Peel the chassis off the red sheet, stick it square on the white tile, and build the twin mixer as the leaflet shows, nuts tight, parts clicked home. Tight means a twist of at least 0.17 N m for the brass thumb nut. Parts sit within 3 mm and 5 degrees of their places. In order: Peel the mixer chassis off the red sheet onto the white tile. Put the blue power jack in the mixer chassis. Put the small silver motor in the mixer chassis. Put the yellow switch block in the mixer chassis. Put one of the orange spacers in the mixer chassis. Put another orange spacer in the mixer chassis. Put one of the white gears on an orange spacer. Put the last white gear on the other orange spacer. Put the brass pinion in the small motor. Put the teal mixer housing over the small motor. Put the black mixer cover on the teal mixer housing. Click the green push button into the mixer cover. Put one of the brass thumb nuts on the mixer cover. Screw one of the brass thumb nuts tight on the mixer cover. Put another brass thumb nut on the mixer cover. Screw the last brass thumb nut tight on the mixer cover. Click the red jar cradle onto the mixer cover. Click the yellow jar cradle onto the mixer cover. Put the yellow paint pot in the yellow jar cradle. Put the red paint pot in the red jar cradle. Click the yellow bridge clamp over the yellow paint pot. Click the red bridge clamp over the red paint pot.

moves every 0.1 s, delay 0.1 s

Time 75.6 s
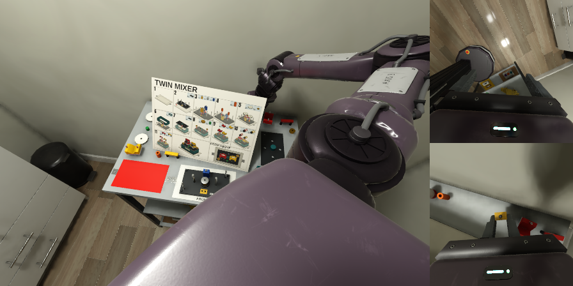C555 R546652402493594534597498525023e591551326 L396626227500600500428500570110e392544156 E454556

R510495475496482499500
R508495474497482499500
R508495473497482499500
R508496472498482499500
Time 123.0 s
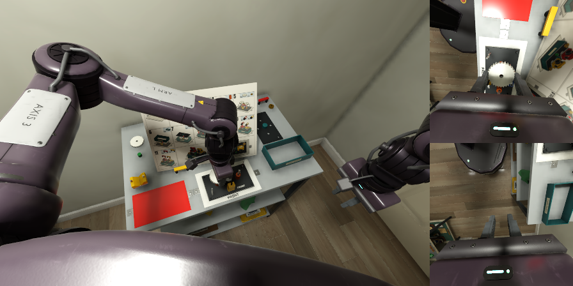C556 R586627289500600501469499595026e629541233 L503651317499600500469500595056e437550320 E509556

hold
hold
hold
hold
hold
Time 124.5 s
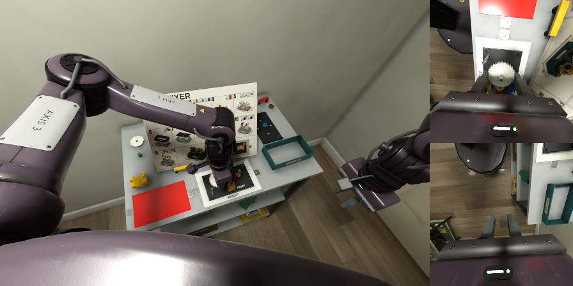C555 R586626289500600501469499595026e629541233 L503659317500600500469500595056e438555320 E509556

L499503500
hold
hold
L499501500500500500511
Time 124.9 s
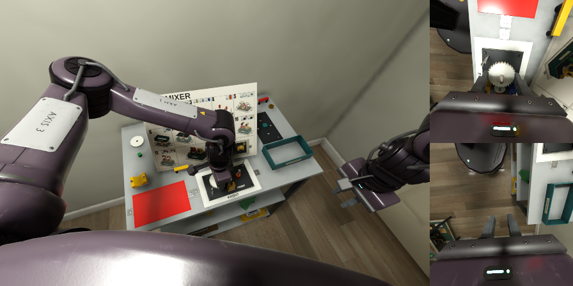C555 R586626289500600501469499595026e630541233 L503661318500600500469500595056e438556320 E509556

hold
hold
hold
hold
hold
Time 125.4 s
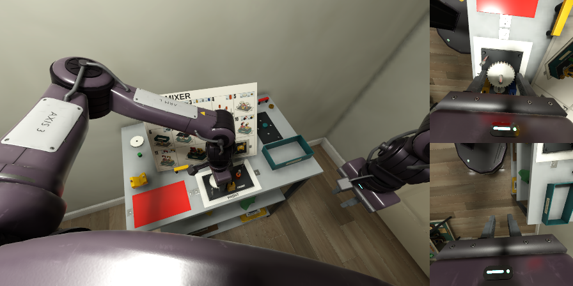C556 R586627289500600500469500595026e630541233 L503661318499600500469500595067e438556319 E509556

L498499498
hold
hold
hold
L498486499
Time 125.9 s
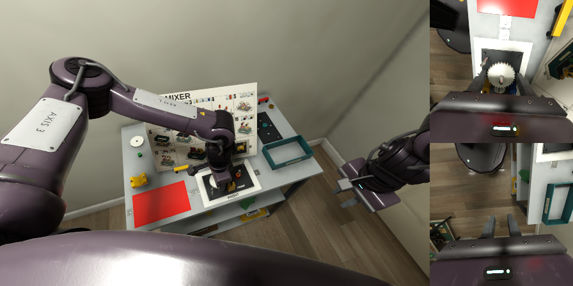C555 R586626289500600501469499595026e630541233 L503661317499600500469500595067e438556319 E509556

L495472497500500499507
L480469494e478480498
L463475490
L452485489
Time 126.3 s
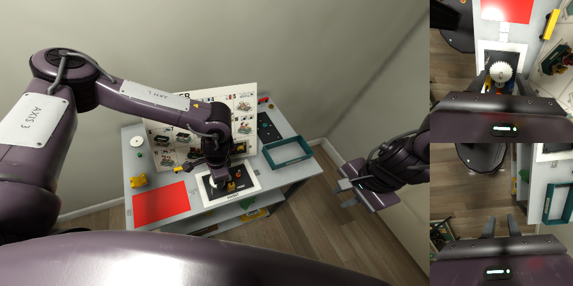C556 R586626289500600501469500595026e629541233 L499652316500600500469500595067e432551319 E509556

L447495490
L445501493
L446502498e453495475
L446501502e457494472
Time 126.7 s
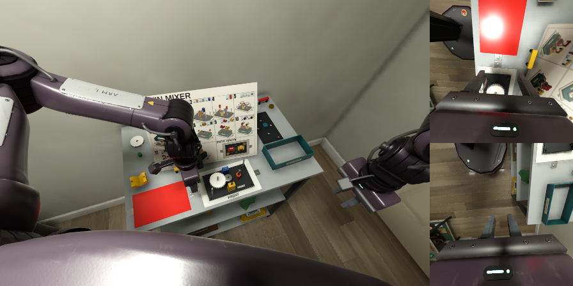C556 R586626289500600501469499595026e630541233 L477648313501600500469500595074e410547312 E509556

L446501507
L447502513
L448502519
L452501525
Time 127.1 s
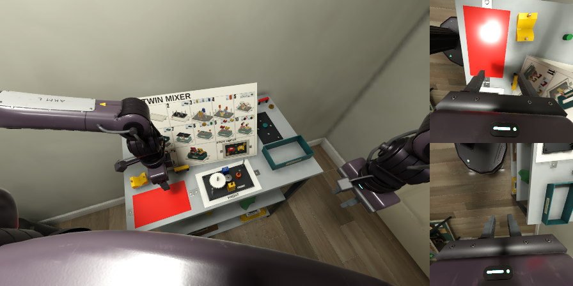C555 R586627289500600501469499595026e630541233 L454650317501600500469500595074e390546297 E509556

L455502530500500501500
L460505534
L463507538
L467509541
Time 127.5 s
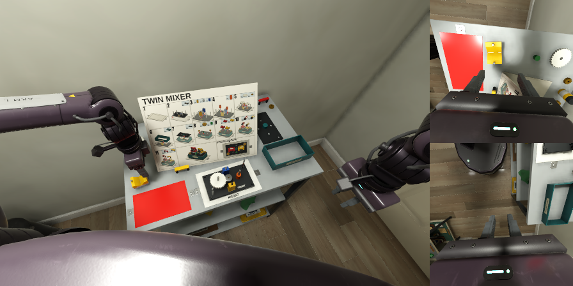C555 R586627289500600501469499595026e630541233 L434651330500600500469500595074e384547289 E509556

L471510543
L474512544
L477515544
L481515542
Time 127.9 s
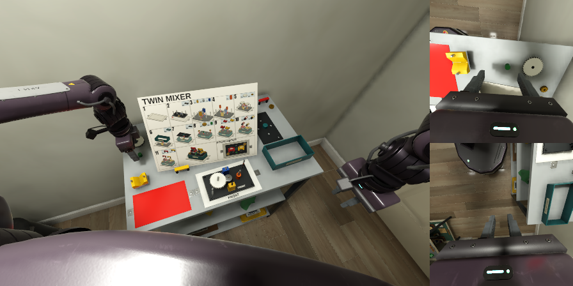C556 R586627289500600501469500595026e630541233 L421656349500600499469501595074e388549294 E509556

L484513538
L489509528
L493505518
L496502509
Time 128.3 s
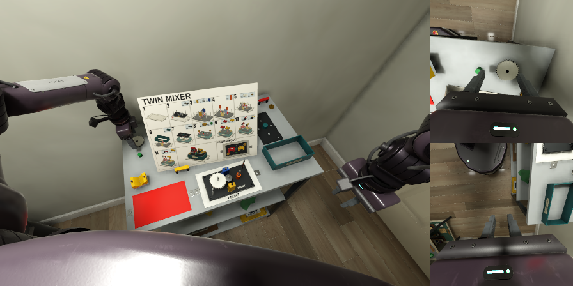C556 R586627289500600501469500595026e630541232 L414662365500600499470501595074e398553303 E509556

hold
hold
hold
hold
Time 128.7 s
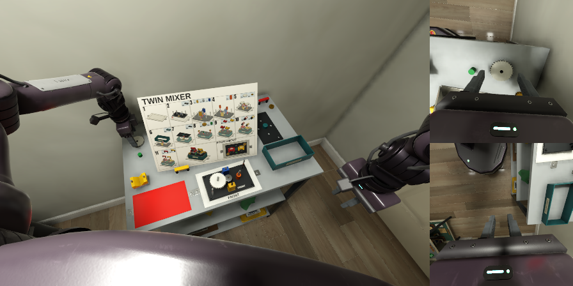C556 R586626289500600501469499595026e630541232 L413663368500600500469500595074e400554305 E509556

hold
hold
L501500498
hold
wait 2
